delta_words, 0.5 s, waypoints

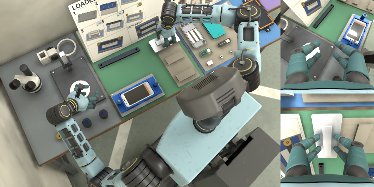R 127 1316 743, 0 100 0, 48 0 -87, 33, tips 18 -25 131, 19 24 131, -19 25 131, -19 -25 131. L -200 1237 441, 37 71 60, 85 0 -52, 34, tips 19 25 131, 19 -25 131, -19 -25 131, -19 25 131. Base. Camera 2151, 1 94 34, 100 -1 0

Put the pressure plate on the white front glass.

R left 1 close 17t500509500i500492500m500491500r500506500 L close 1t500500500i500500500m500500500r500500500 B500500500
